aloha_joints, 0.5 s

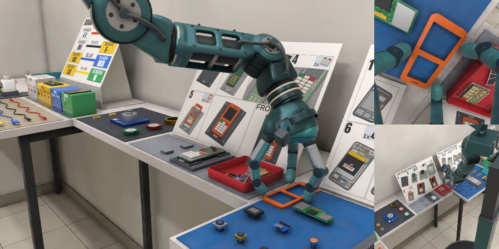R joints 42 24 57 -40 -69 -100, 370 -347 17, 0 0 -100, 35 94 0, 75, tips 0 -46 152, 39 23 152, -40 23 152. Torso joints 812. Base. Camera -263 -535 310, 81 52 -26, 53 -85 -2
[0.729, 0.416, 0.988, -0.694, -1.208, -1.750, 0.51, 0.000, -0.046, 0.152, 0.039, 0.023, 0.152, -0.040, 0.023, 0.152, 0.812, 0.000, 0.000, 0.000]

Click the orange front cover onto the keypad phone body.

[0.729, 0.416, 0.985, -0.695, -1.206, -1.747, 0.36, 0.000, -0.034, 0.152, 0.030, 0.017, 0.152, -0.030, 0.017, 0.152, 0.812, 0.000, 0.000, 0.000]
